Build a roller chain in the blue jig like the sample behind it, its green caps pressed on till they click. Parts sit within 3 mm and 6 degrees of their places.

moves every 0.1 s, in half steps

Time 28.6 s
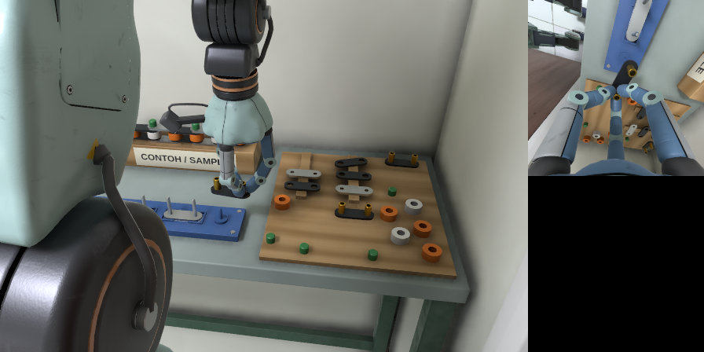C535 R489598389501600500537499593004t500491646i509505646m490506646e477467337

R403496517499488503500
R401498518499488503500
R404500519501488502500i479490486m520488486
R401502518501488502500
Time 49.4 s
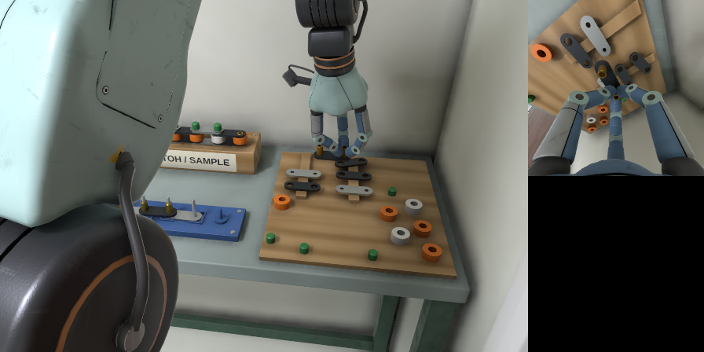C535 R532598412518598510592479532004t500491646i508505646m489506647e492478351

R411494459
R410496462499498503500
R410498462i481492488
R412498461498498501500
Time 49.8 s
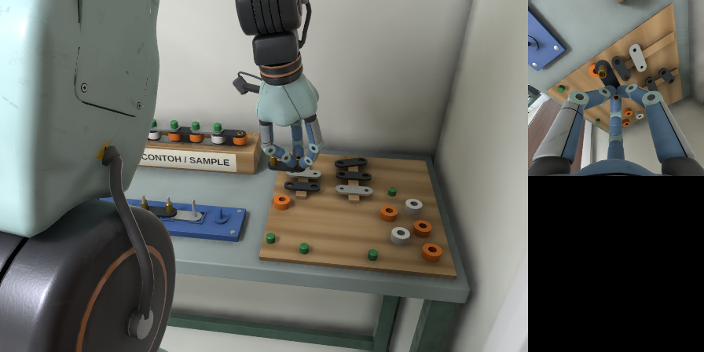C535 R512597404518598510592480533004t500491646i508505646m489506647e482471344

R412500461
R411504459
R412506461
R415510463501498502500
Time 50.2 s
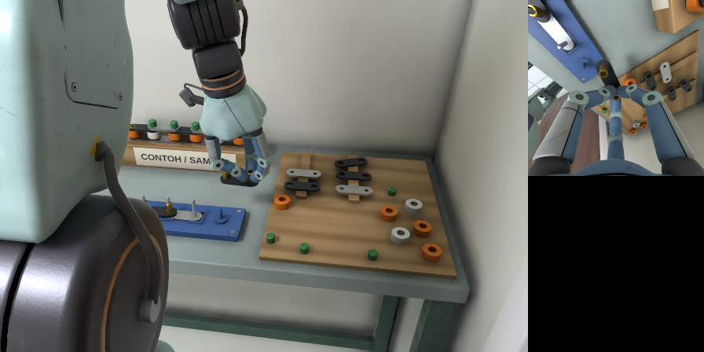C535 R492598395518598510592480534004t500491646i508505646m489506647e474467338

R424514468
R449516477
R473516487498500501500
hold
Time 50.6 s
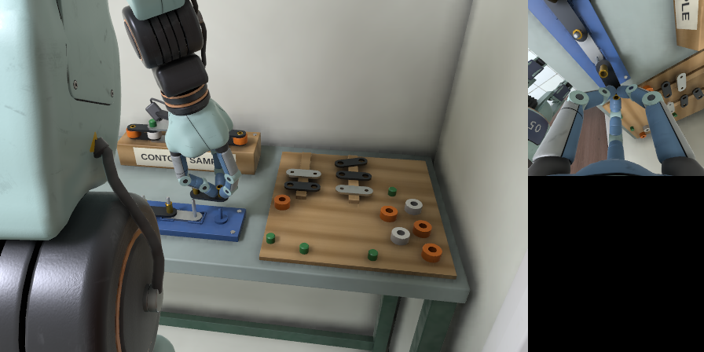C535 R482602391517598510592480535004t500491646i508505646m489506647e470467338

R497502499
R500500500
hold
R500500500498498501500
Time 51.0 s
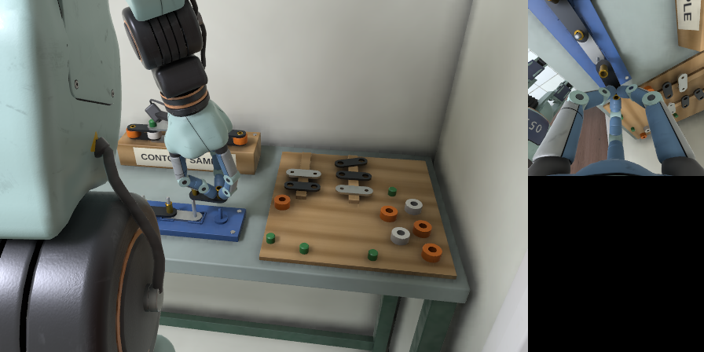C535 R482602391517598510592480535004t500491646i508505646m489506647e470467338

R498502501496492505500t499513492m522489485
R499504503493484508500
R499504503491482509500
R498502501490482507500
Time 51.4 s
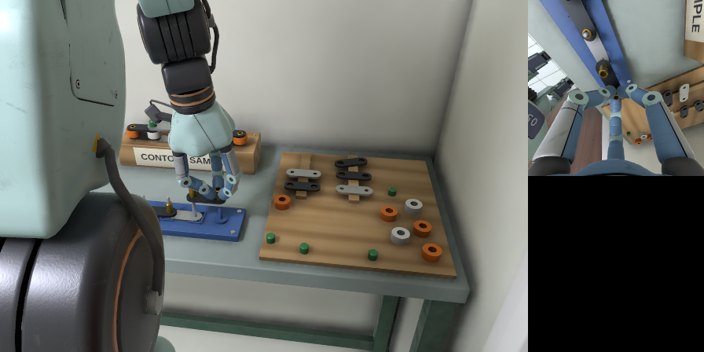C535 R482602391511599506588487546004t500491646i508505646m489506646e472468339

R496504502
R498508501
R500516500
R502524499
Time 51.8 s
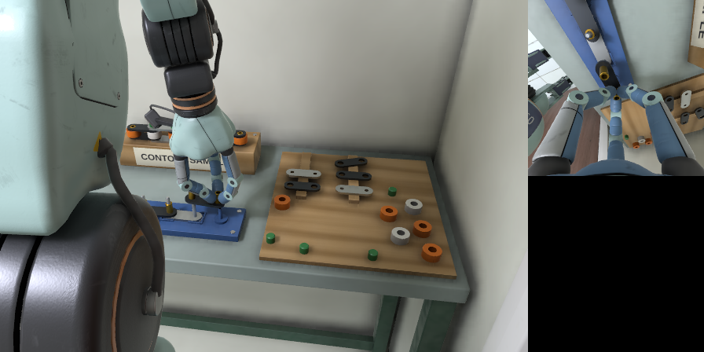C535 R482605391510599505587489548004t500492645i507506646m489506647e472469342

R500530500t499512493i482492488
R498530501t499511494i482491488
R498526501t499510495m523487484
R500518500
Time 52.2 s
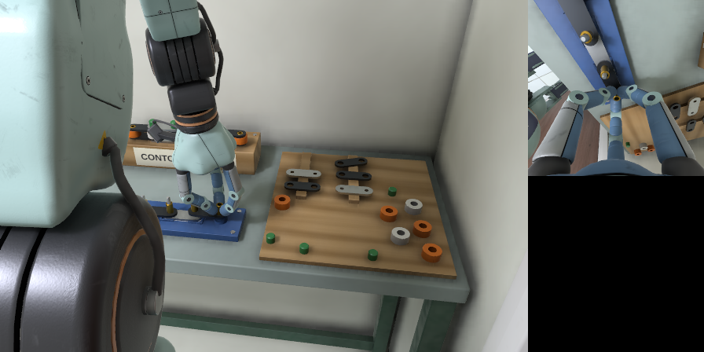C535 R481611391510599505587489549004t500492645i507506646m488506647e472472347

hold
Rt499511494
Rt499511494i482492488
Rt499511494
R500500500t499509496i486494492m518491489
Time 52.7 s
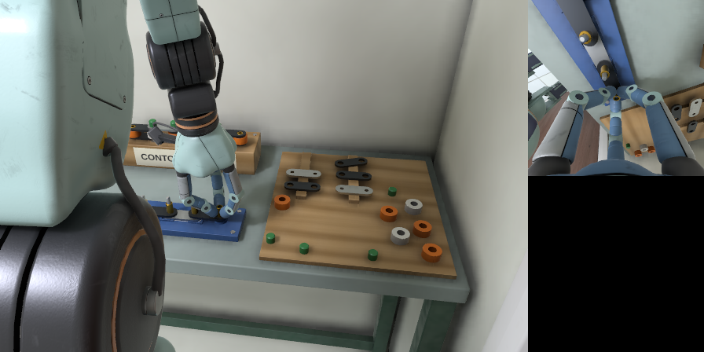C535 R481611391510599505587489548004t500492645i507506646m488506647e472472347

Rt500503499i495498498m507497497
Rt500499500i501501500m499501500
Rt500497500i503502500m497502500
Rt500496499i504502499m496502499
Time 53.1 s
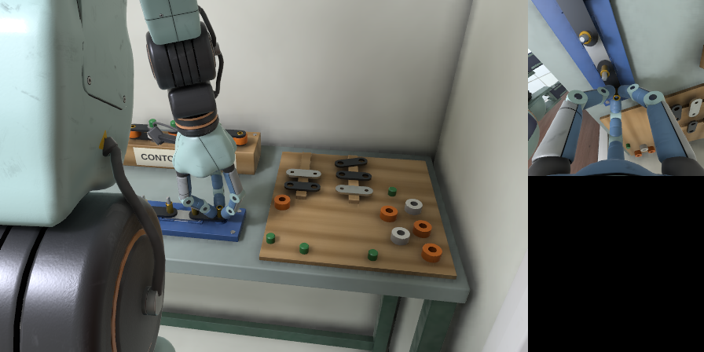C535 R481611391510599505587489548010t500489646i509507646m486508647e472472347

hold
Rt500497500i503501500m499501500
Rt500497501i503501501m501500500
R500498500498498501500t500497501
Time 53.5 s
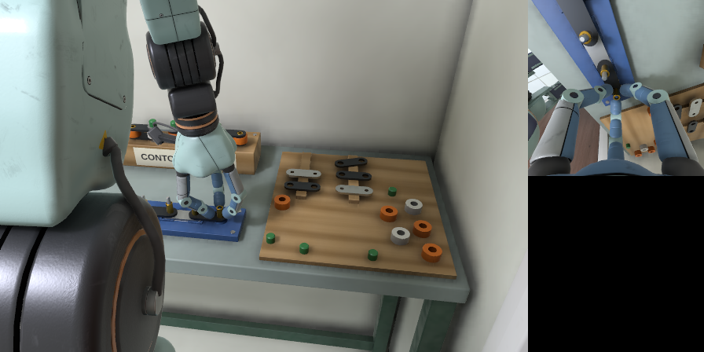C535 R481611391510599505587489549016t500485646i513508646m485509646e472472347

R505484502499486503500i502500501
R514470506497476504500t500492500i506503500m495503500
R533470512496470502500t500489500i510505500m491505500
R548480518496466502500
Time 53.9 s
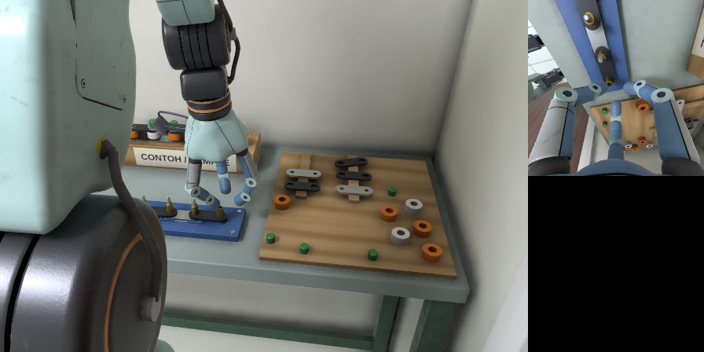C535 R487606393507600504576492564030t500476646i520512646m480511646e474470344

R554490521496464505500
R557496522496464505500
R557502522497464504500
R557508522496462502500
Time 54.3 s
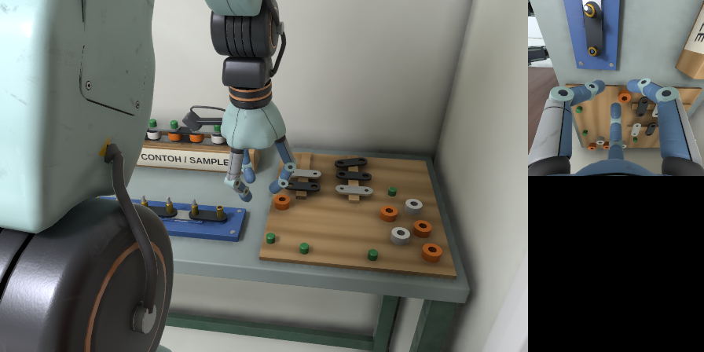C535 R499605398503600503556496583038t500473646i523514646m476513646e480472346

R554518521496464502500
R548526518497466504500
R533526512497468504500
R516522505496472502500
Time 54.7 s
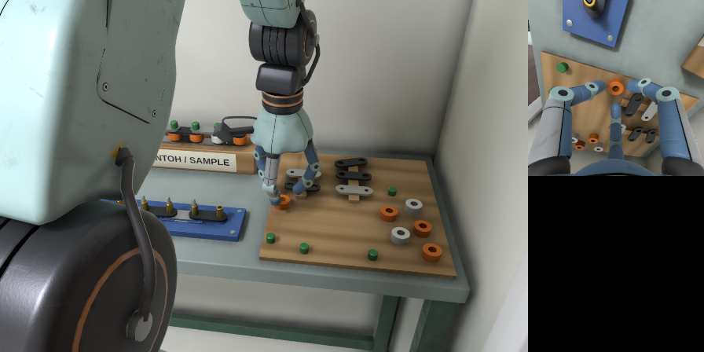C535 R508610401500600501534499594038t500473646i523514646m476513646e487478352

R504514503498484501500
R500504500500494500500
R500500500
hold
R500502500
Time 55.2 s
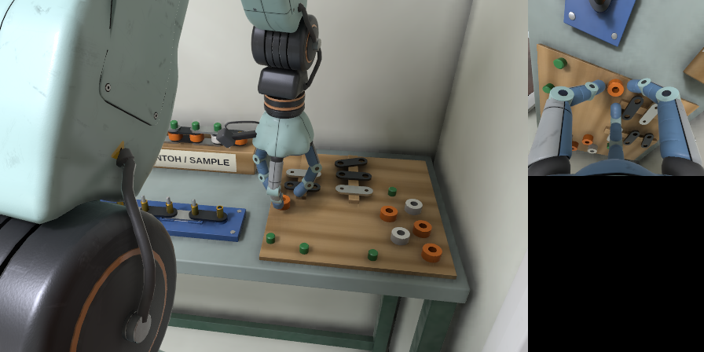C535 R508612401500600500529500596038t500473646i523514646m476513646e488479354

R500510500
R499518498t500504500i496498500m504498500
R499518498
R500512500i496498500m504498500
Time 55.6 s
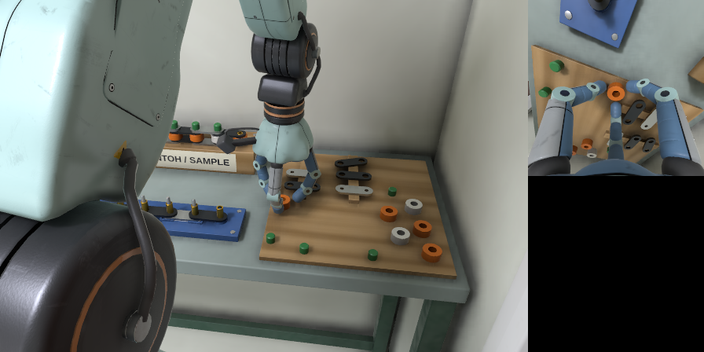C535 R508615401500600500529500596032t500476646i521512647m479512646e488481355

Rt500504500i496497500m504498500
R500502500i496497500m504498500
Rt500504500i496497500m504498500
R500498500t500504500i496498500m504498500
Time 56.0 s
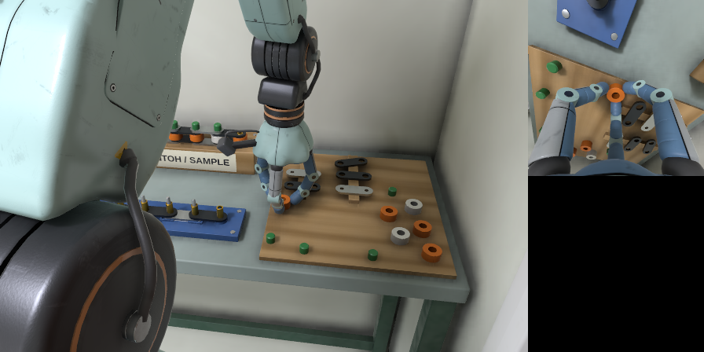C535 R508615401500600500529500596024t500480646i517510647m483510647e488481356

R495484498t500499500i499499500m501500500
R484468499t500503498i494496497m506496497
R457454500500498500500t500508496i489493494m511493494
R428448497500496500500t500511495i486492492m513492492
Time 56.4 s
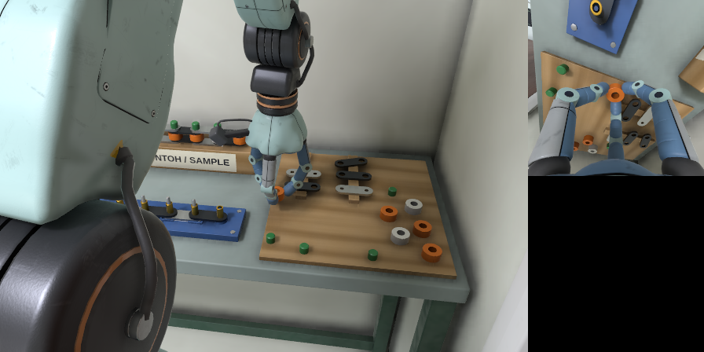C535 R504609401500600500529500596021t500480646i516509646m484509646e485477352

R410456497500494500500i487493493m512493494
R402468498
R398478499500496500500
R400486498500494500500
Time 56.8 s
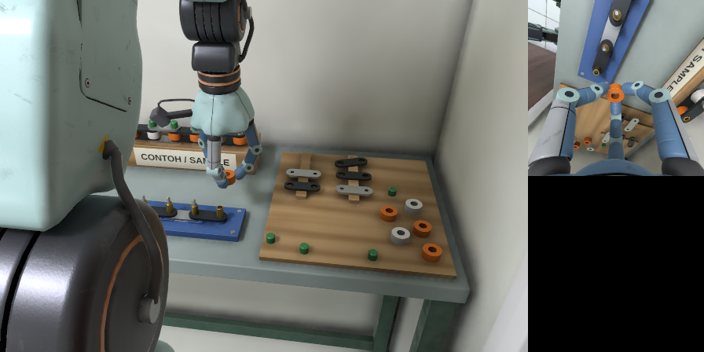C535 R483601400501600501525499597020t500481646i515509646m484509646e475472346

R397490498498494501500
R397494498498494501500
R397498498501494502500
R397500498501494502500
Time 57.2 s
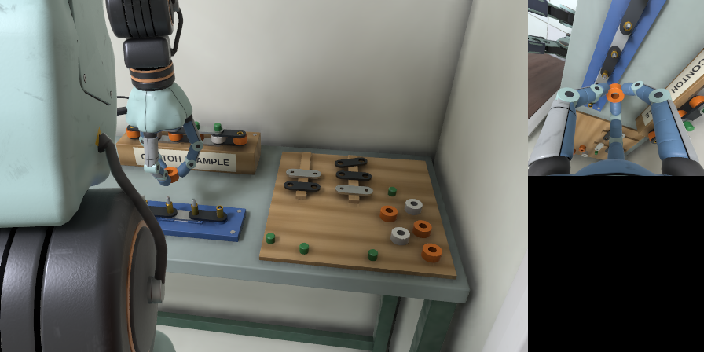C535 R460600400501600501521499598020t500481646i515509646m484509646e466471345

R399506497499494503500
R397512498
R407520499499496503500
R420526499500496500500
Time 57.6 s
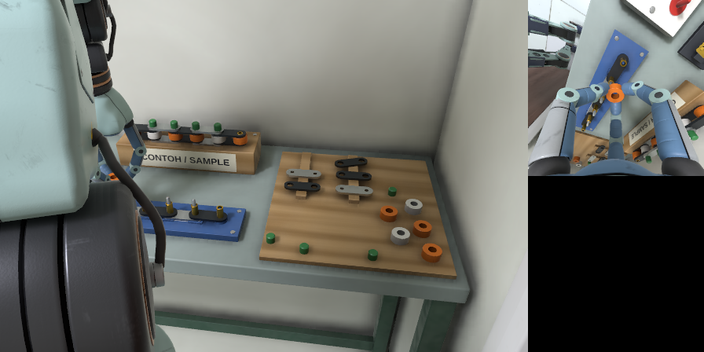C535 R438603400500600500517500599020t500481646i515509646m484509646e456473347

R450524499
R477522499501498502500
Ri489492494m511492494
R500504500
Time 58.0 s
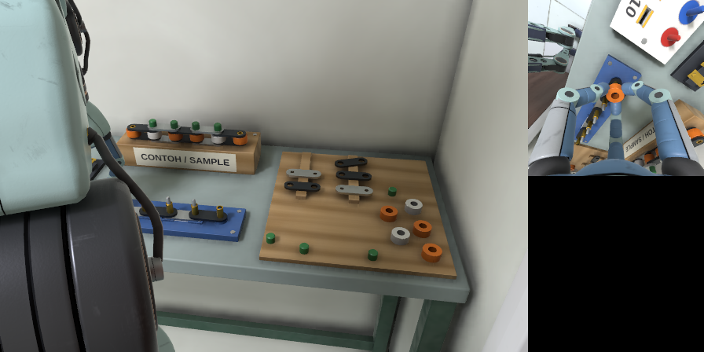C535 R431607400500600500516500599020t500481646i515509646m484509646e452476350

hold
hold
R501500502
R499502503
R499504503
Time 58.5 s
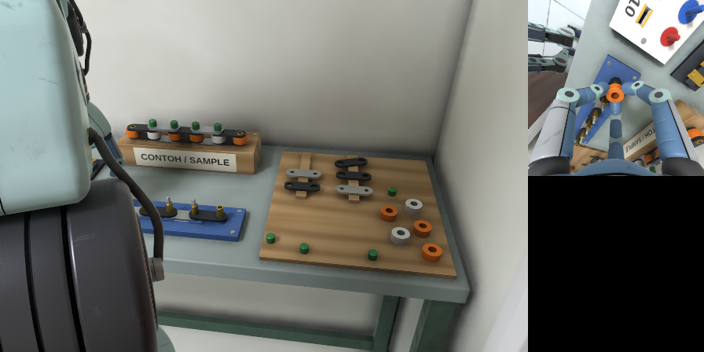C535 R431607400500600500516500599020t500481646i515508646m484509646e452476351

R500506500
R500506500
R500508500
hold
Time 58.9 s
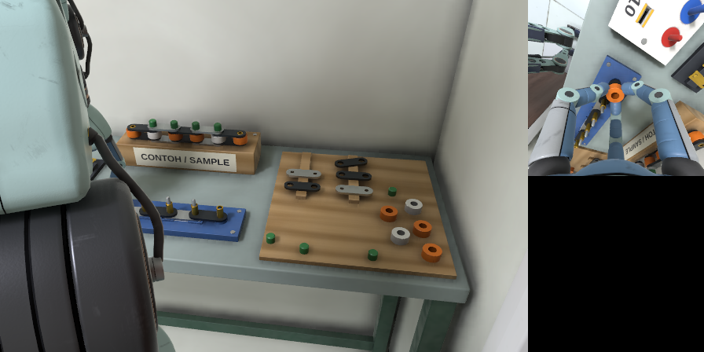C535 R431609400500600500516500599020t500481646i515508646m484509646e452477352

hold
hold
R500510500
R500520500
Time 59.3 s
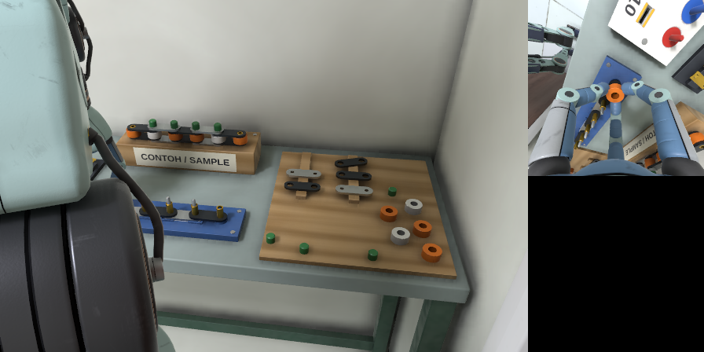C535 R431610400500600501516499599020t500481646i515508646m484509646e452477352

R500518500
R500512500t500508497i492494496m508494496
Rt500503499i497498499m503498499
R500502500t500499500i501501500m499501500
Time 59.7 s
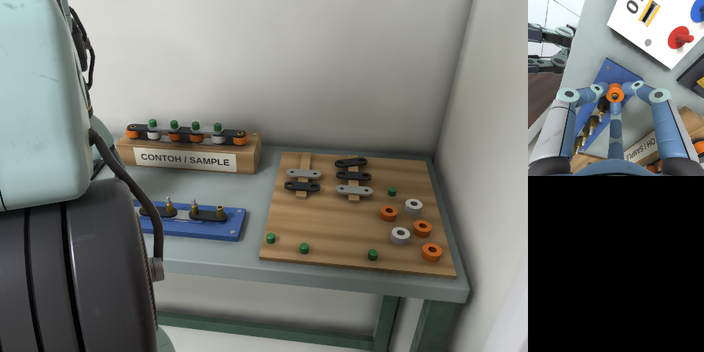C535 R431613400500600500516500599021t500480646i516509646m484509646e451479354

Rt500497500i503502500m497502500
Rt500497500
hold
Rt500500499
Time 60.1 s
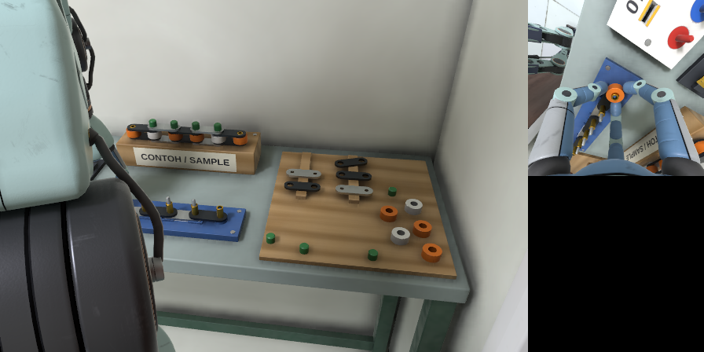C535 R431613400500600500516500599027t500477646i518510646m482510646e451479354

Rt500501500
R502498499t500498500i504502500m496502500
R507484501t500496501
R518468500i504502500m496502500
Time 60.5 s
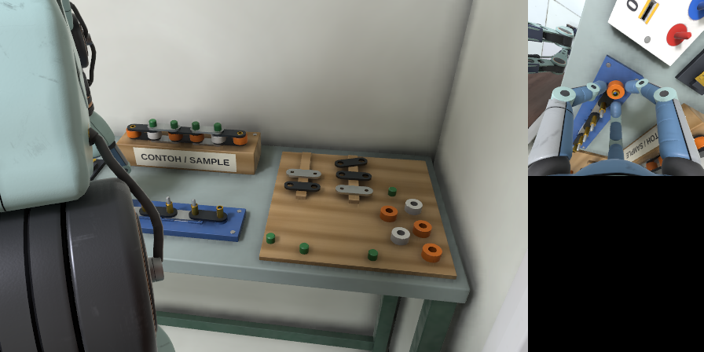C535 R432610400500600501516499599033t500475646i522512646m479512646e452478353

R546460498498496501500i502502500
R578462498498492501500t500499500
R597470499500490500500t500499500
R600480497500490500500
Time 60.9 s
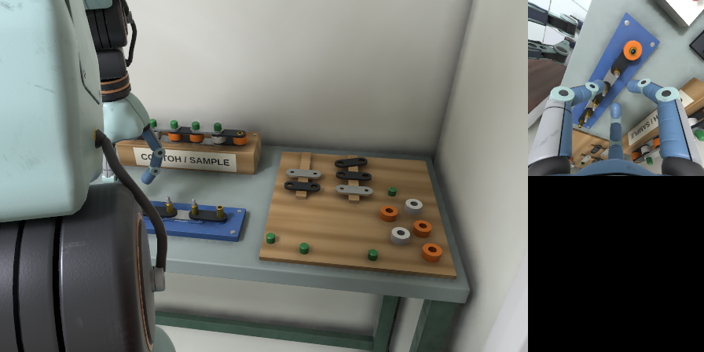C535 R449603399499600500510500600037t500473646i523514646m477513646e460473347

R598486498499492498500
R598488498499492498500
R598490498501490497500
R601492499501490497500
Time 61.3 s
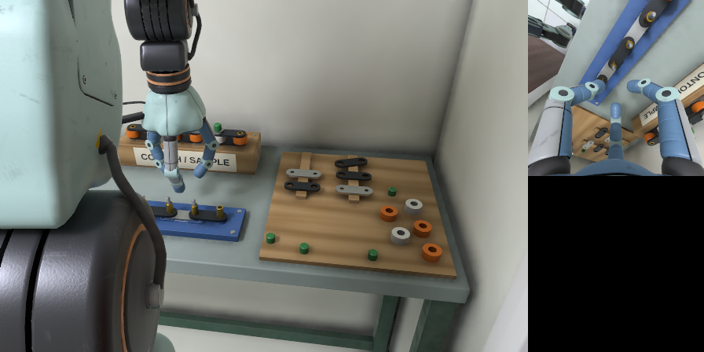C535 R471600399500600500503500600037t500473646i523514646m477513646e469470344

R601494499499490498500
R601496499500492500500
R598498498500492500500
R600500497499490498500
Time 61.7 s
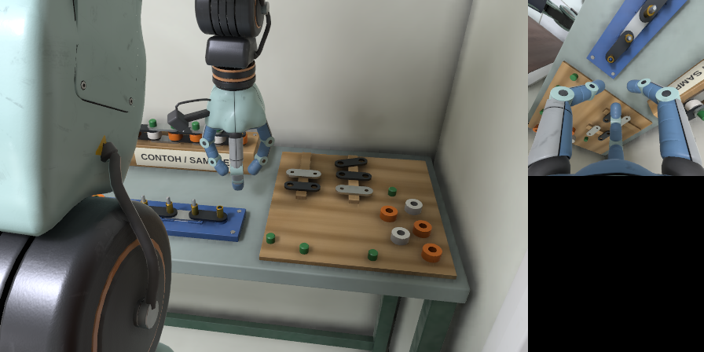C535 R493600398499600500496500600037t500473646i523514646m477513646e478471344

R601502499501490497500
R601502499501490497500
R601502499499492498500
R598504498499492498500
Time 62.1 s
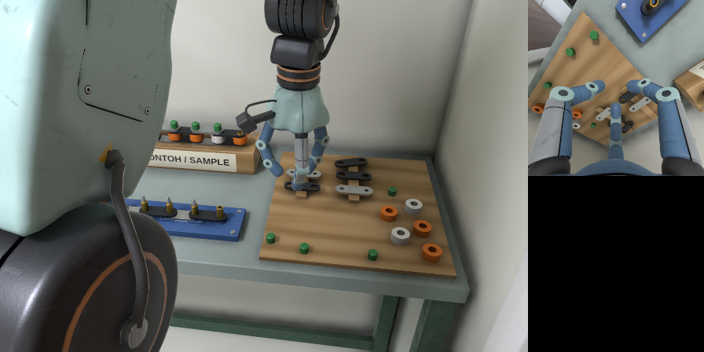C535 R515600398500600500489500599037t500473646i523514646m477513646e487473345

R598508498501490497500
R600510497502490499500
R600510497500492500500
R600512497499492498500
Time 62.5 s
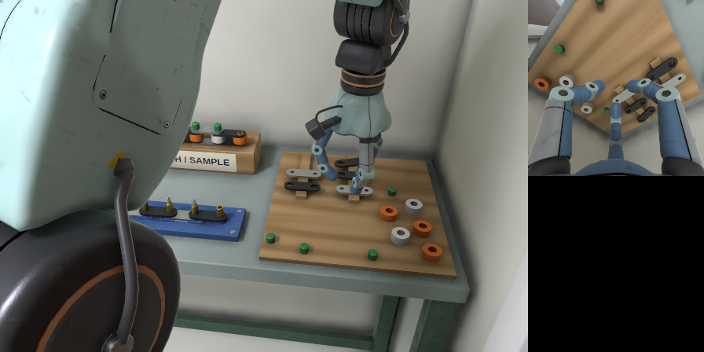C535 R537602397499600500482500598037t500473646i523514646m477513646e497478348

R598516498501492497500
R595520500501492497500
R587528497499492498500
R578534498500492500500
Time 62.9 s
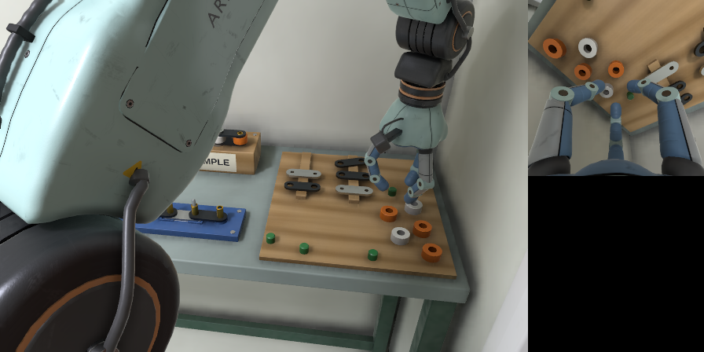C535 R558607396500600500476500597037t500473646i523514646m477513646e509486350

R547530500
R521524500501498497500
R504512500
hold
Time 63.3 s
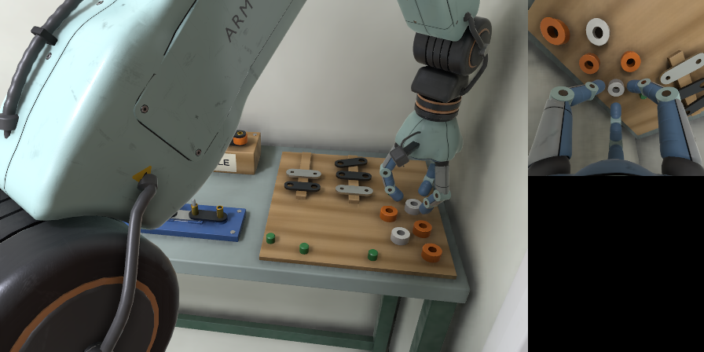C535 R562611396500600500474500597037t500473646i523514646m477513646e514491352

R500500500
hold
R500502500
R500510500
R500520500t500505500i497498500m503498500
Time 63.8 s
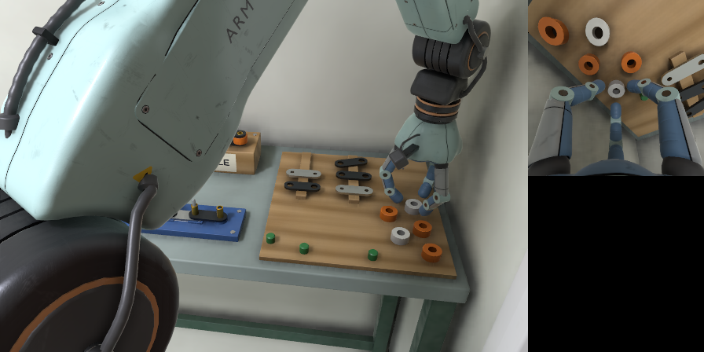C535 R562613396500600500474500597037t500473646i523514646m477513646e514492352

R501518502
R500512500t500505500i496498500m503498500
Rt500505500i496498500m503498500
Rt500505500i496498500m503498500
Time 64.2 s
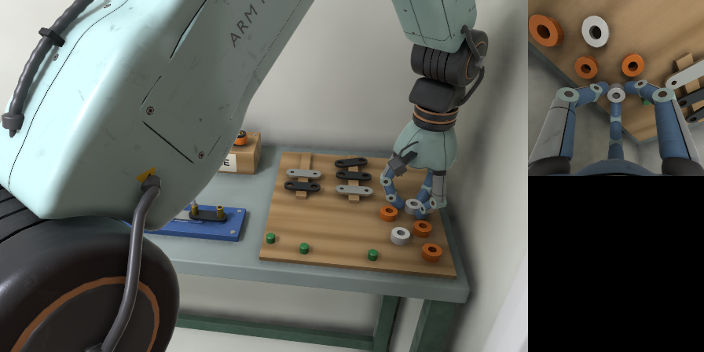C535 R562615396501600500474500597026t500480646i519511646m481511646e515493353

Rt500505500i496498500m503499500
R498498501t500505500i496497500m504498500
R492486502t500501500i499499500m501500500
R480470501500502500500t500504498i494496497m505497498
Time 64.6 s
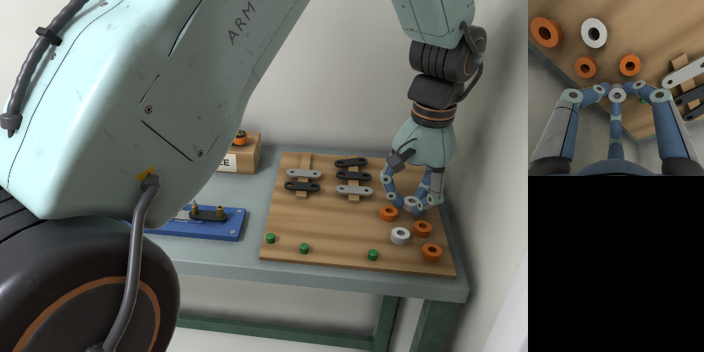C535 R561613396501600500474500597023t500482647i517511647m482510647e514492353

R453460500500506500500t500508496i489493494m510494495
R425458499500508500500t500511494i486491492m513492493
R410464500500508500500t500510495i487492493
R403472501498510501500
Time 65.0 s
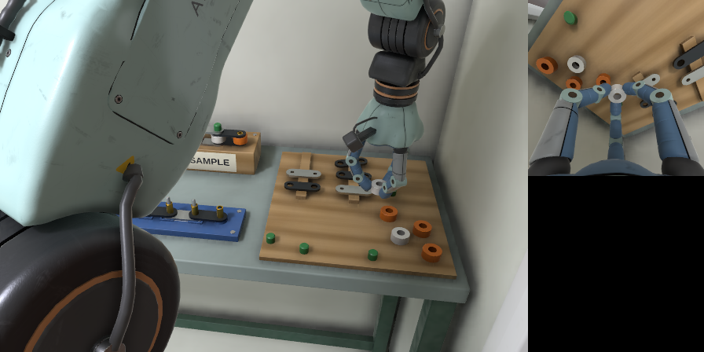C535 R544605396501600500480500598020t500484646i516510646m483509646e504483350

R403480501499510503500m512494494
R403484501501510502500
R402486499500510500500
R402488499498508501500
